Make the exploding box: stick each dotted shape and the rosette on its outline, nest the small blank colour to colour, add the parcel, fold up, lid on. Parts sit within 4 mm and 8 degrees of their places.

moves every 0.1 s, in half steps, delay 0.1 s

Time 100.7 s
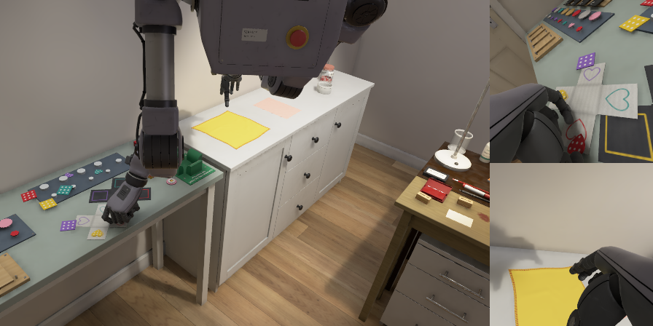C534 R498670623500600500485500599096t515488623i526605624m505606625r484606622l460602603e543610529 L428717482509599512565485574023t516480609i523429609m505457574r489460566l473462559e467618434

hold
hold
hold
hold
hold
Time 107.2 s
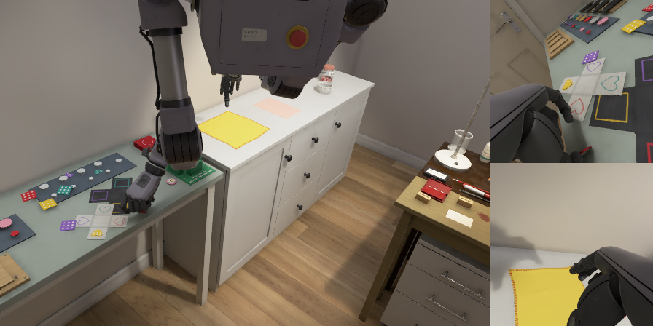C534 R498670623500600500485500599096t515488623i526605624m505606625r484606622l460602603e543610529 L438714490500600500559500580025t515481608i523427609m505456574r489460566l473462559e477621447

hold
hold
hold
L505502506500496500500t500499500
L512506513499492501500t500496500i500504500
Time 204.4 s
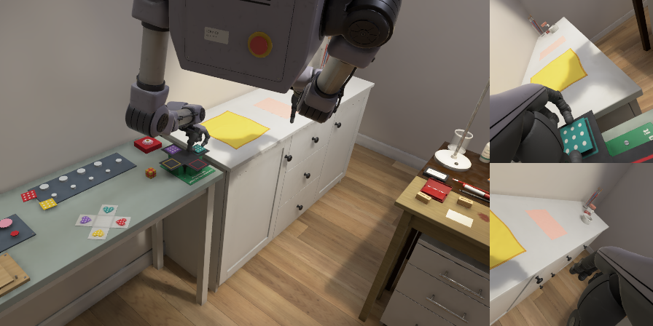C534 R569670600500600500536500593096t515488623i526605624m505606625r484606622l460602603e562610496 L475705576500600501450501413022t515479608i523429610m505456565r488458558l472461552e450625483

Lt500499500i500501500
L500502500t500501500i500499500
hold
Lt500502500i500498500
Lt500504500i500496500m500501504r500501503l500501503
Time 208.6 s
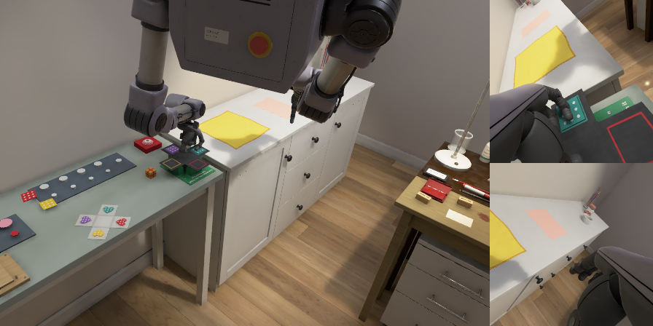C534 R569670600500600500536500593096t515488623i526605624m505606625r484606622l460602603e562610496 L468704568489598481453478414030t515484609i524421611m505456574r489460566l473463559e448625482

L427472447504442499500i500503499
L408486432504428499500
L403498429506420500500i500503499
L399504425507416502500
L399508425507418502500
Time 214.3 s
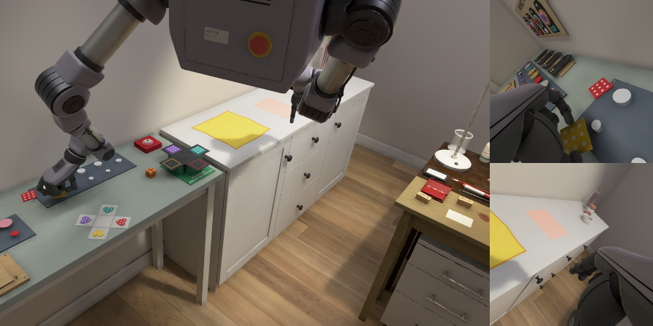C534 R569670600500600500536500593096t515488623i526605624m505606625r484606622l460602603e562610496 L375710498499600500584501554022t515480608i523429610m505456565r488458558l472461552e407601459

L584484556501584499500
L585484555501584499500
L585484555501582499500
L585486558501582499500
L587488559500584497500
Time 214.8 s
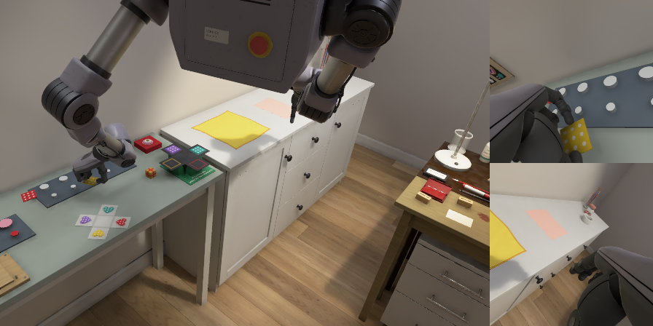C534 R569670600500600500536500593096t515488623i526605624m505606625r484606622l460602603e562610496 L396705512500600500599500485022t515480608i523429610m505456565r488458558l472461552e415603448

L585488555500584497500
L585488555501584499500
L587488556501586499500
L587490559500586497500
L587492559499586499500
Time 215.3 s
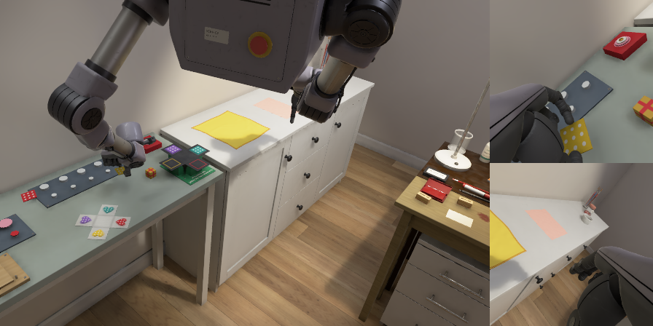C534 R569670600500600500536500593096t515488623i526605624m505606625r484606622l460602603e562610496 L418702526500600499563499423022t515480608i523429610m505456565r488458558l472461552e420604444

L585492558499584499500
L587492556500582497500
L583492555500580497500
L574496551499574499500
L573498550499572499500
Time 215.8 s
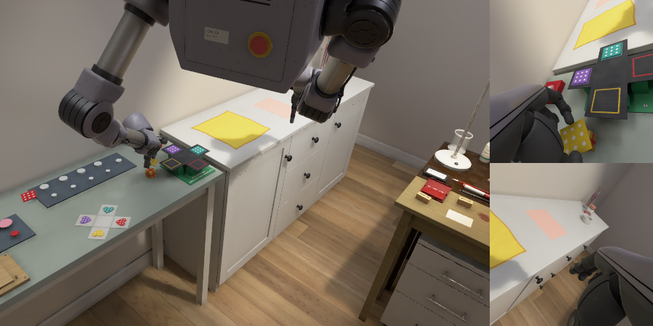C534 R569670600500600500536500593096t515488623i526605624m505606625r484606622l460602603e562610495 L439700540500600498497498400022t515480608i523429610m505456565r488458558l472461552e423608449

L571502548500572500500
L559504538500558500500
L540506526500540500500
L521506514499522499500
hold
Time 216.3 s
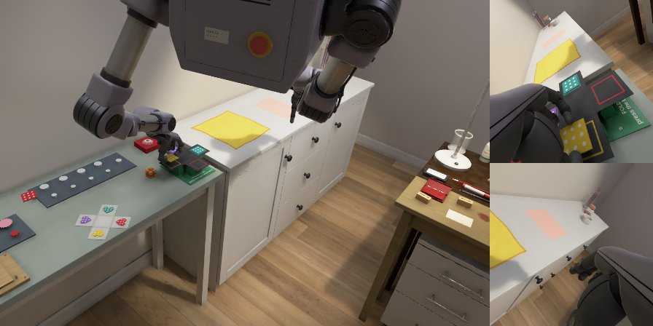C534 R569670600500600500536500593096t515488623i526605624m505606625r484606622l460602603e562610495 L453701549499600499453498412022t515480608i523429610m505456565r488458558l472461552e426614459

hold
hold
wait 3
L497500500
hold
L499500499
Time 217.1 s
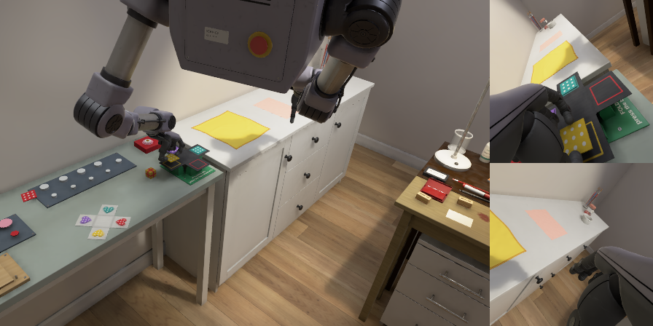C534 R569670600500600500536500593096t515488623i526605624m505606625r484606622l460602603e562610496 L453701550499600498450498414022t515480608i523429610m505456565r488458558l472461552e426614461

hold
hold
L501512501501500501500
L504522502504500502500
L506526500
L501522499
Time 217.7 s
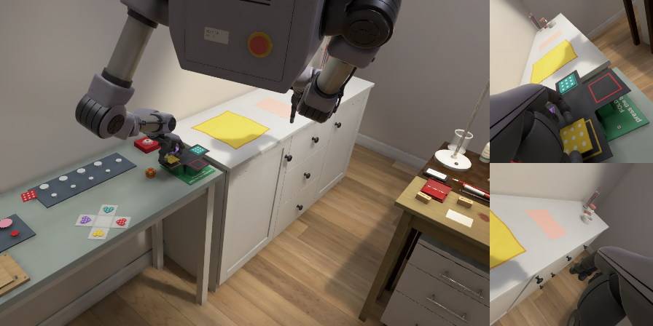C534 R569670600500600500536500593096t515488623i526605624m505606625r484606622l460602603e562610496 L453704550499600499450499414022t515480608i523429610m505456565r488458558l472461552e428615461

L499514501
L500510500t500497499i500504499
Lt500499500i500501500
L500502500t500501500i500499500
hold
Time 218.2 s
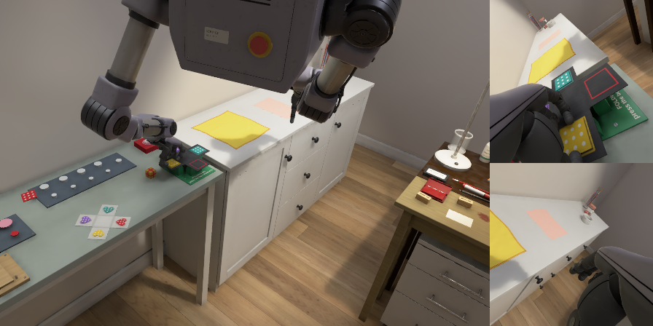C534 R569670600500600500536500593096t515488623i526605624m505606625r484606622l460602603e562610495 L454707550499600500450499414022t515480608i523429610m505456565r488458558l472461552e430616462

Lt500502500i500498500
Lt500502500i500498500
Lt500504500i500496500
Li500495500
Li500495500
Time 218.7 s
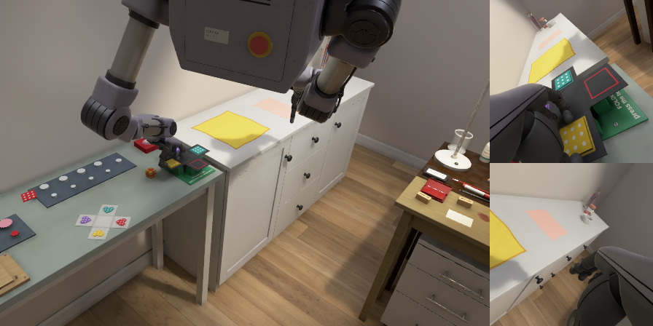C534 R569670600500600500536500593096t515488623i526605624m505606625r484606622l460602603e562610496 L454707550499600500450499414026t515483608i523427610m505456565r488458558l472461552e430616462

hold
hold
hold
L500494500t501499500m500500510r500502508l501502508
L499488499499500501500t501496500i500503499m500501508r500502507l500502506
L495486494487500507500t501495500i500505499m500500503r500500502l500500502
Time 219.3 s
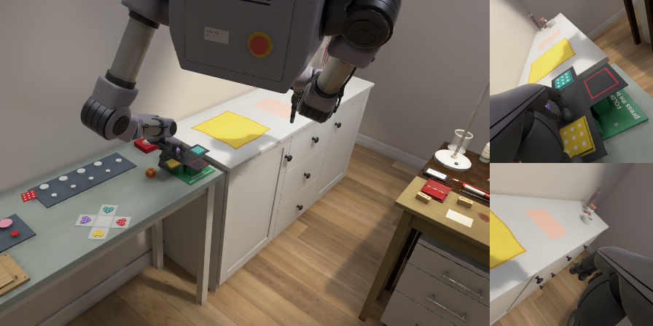C534 R569670600500600500536500593096t515488623i526605624m505606625r484606622l460602603e562610496 L454707550499600500450499414030t515485608i524422610m505456566r488459559l473461553e429616462

L489488488477500513500m500500497r500500497l500500498
L486490488472500517500t500502500i500499500m500500502r500500502l500500502
L485494487472500517500
L490498492480500510500
L497498497
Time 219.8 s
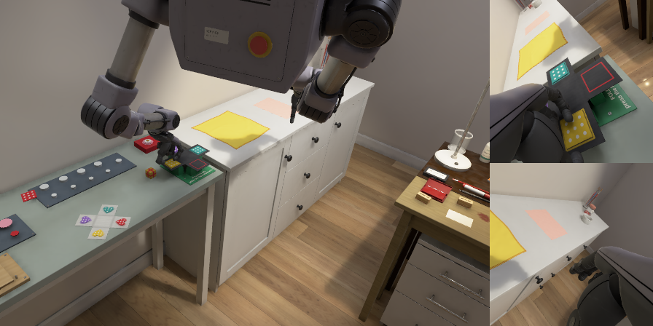C534 R569670600500600500536500593096t515488623i526605624m505606625r484606622l460602603e562610496 L450704546488598482451478416027t516482608i523425609m505457573r489460564l473463558e429617464

hold
hold
L501504501
L501508501
L501512501
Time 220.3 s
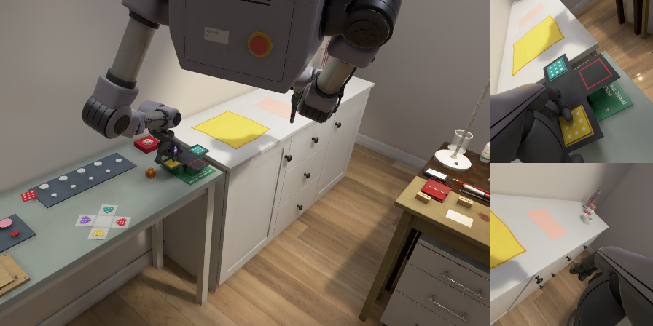C534 R569670600500600500536500593096t515488623i526605624m505606625r484606622l460602603e562610496 L450704546487597478451475416028t516484608i524424609m505457574r489460566l473462559e429617465

L500512500
L500508500
Li500498502
hold
hold
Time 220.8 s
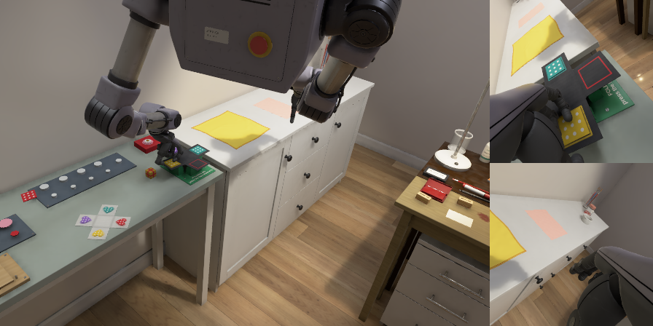C534 R569670600500600500536500593096t515488623i526605624m505606625r484606622l460602603e562610496 L450706546487597479451475416028t516484608i523426608m505457574r489460566l473462559e430618466

L499500496i500497503
L496492496i500496503
L488482492499492501500t500502501i501494503
L474474489500480500500
L449470479500460497500i500499500
